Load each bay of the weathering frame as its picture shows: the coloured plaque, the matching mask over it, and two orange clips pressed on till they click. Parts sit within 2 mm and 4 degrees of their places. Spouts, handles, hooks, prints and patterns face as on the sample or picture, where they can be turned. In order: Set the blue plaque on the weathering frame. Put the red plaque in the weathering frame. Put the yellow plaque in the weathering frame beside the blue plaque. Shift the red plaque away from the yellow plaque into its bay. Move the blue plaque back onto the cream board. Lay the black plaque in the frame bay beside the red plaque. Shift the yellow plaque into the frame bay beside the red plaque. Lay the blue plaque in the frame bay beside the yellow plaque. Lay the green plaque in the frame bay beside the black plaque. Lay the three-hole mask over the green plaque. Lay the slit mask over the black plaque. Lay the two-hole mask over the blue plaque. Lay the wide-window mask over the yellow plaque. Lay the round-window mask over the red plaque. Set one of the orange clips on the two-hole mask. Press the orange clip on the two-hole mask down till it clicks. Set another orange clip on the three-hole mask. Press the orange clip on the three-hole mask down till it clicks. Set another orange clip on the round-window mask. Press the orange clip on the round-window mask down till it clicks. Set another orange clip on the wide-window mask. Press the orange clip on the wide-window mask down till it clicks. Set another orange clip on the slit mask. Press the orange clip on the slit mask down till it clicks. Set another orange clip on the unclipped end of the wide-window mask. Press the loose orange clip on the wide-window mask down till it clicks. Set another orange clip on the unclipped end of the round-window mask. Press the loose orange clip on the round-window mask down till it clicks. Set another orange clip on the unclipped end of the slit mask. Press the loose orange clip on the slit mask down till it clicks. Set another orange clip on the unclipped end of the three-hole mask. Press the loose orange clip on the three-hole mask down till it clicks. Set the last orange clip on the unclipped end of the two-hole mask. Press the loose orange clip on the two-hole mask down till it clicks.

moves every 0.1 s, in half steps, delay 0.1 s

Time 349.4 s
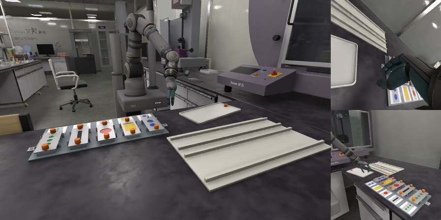C521 R511562439498600492488492401027t513520604i518559605m503559605e462472511

R638500562501462498500
R638500562502462500500
R638500562500460500500
R639500564500460498500
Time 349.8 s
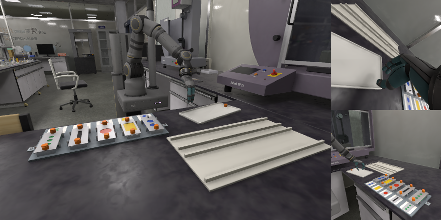C521 R533562449500600493509493401027t513520604i518559605m503559605e468474508

R638498562500460498500
R636498562501460498500e558530484
R636498562501460498500
R631502559502462500500
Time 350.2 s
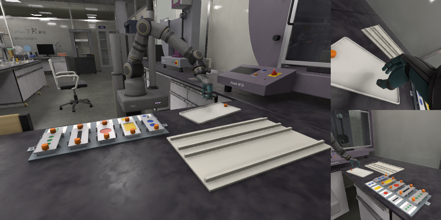C521 R555562459502600493530493405027t513520604i518559605m503559605e476478504

R625506557500464500500
R606510547500470498500
R581514536500476498500
R557520523500484498500
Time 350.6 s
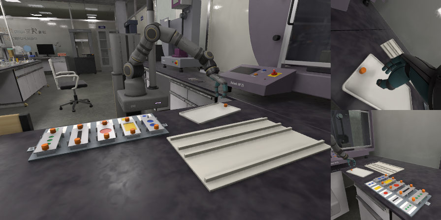C521 R574563468503600494548493412027t513520604i518559605m503559605e486484502

R539530517
R526534512
R514532507
R504522501
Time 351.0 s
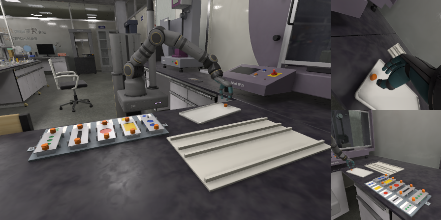C521 R581568471503600494552493415027t513520604i518559605m503559605e492489501

hold
hold
hold
hold
hold
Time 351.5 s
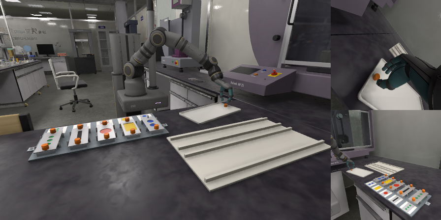C521 R581570471503600494552493415027t513520604i518559605m503559605e493490500

hold
hold
R498498499
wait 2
R501514496
R503528495502500500500
R503534497
R501532498
R500520498
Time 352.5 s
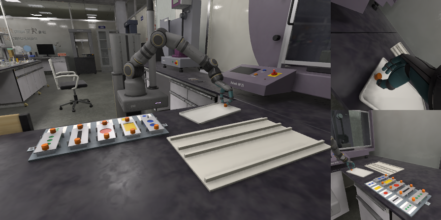C521 R581573470503600494552493415027t513520604i518559605m503559605e494492500

hold
hold
hold
hold
